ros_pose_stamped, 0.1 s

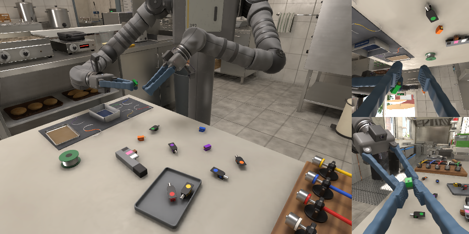R 541 -237 157, 26 96 0, 95 -26 17, 10. L 545 -174 147, 46 -63 -63, 87 46 17, 32. Camera 1241 33 415, -87 -13 -47, -15 99 -1
right_pose: {position: {x: 0.5411, y: -0.2368, z: 0.1565}, orientation: {x: -0.522, y: -0.477, z: -0.597, w: 0.378}}
right_gripper: {position: 0.0103}
left_pose: {position: {x: 0.5453, y: -0.1735, z: 0.1471}, orientation: {x: 0.496, y: 0.754, z: -0.153, w: 0.403}}
left_gripper: {position: 0.0315}

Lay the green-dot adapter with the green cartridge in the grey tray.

right_pose: {position: {x: 0.5411, y: -0.2367, z: 0.1566}, orientation: {x: -0.522, y: -0.477, z: -0.597, w: 0.379}}
right_gripper: {position: 0.0004}
left_pose: {position: {x: 0.5491, y: -0.1673, z: 0.1324}, orientation: {x: 0.645, y: 0.639, z: -0.028, w: 0.417}}
